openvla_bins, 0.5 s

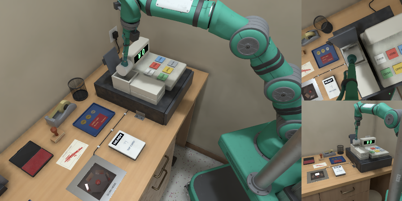R -117 -162 923, -19 55 81, 69 -51 51, 0. Camera 815, 0 -67 -74

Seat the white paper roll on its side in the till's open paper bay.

129 155 158 130 128 128 0
